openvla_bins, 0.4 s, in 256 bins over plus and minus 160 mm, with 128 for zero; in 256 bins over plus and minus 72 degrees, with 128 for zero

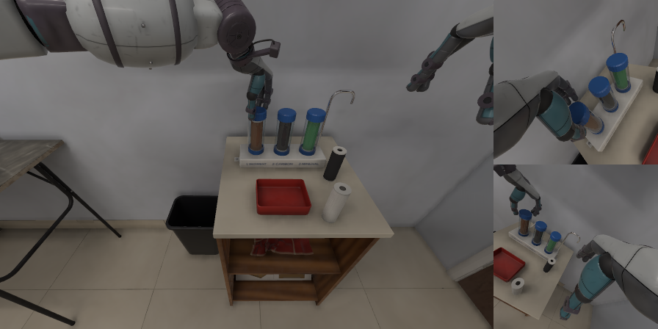R 362 -123 339, 0 76 65, -6 -65 76, 119, tips 21 -14 152, 30 130 154, 6 130 155. L 35 -176 595, -2 76 65, -44 58 -68, 66, tips 21 -15 153, 30 -101 155, 5 -101 154. Base. Camera 462, 0 -76 -65

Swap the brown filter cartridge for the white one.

128 128 128 128 128 128 255 128 128 128 128 128 128 128 128 128 128 128 128 128 170 164 141 128 128 128 128 128 128 128 128 128 128 128 128
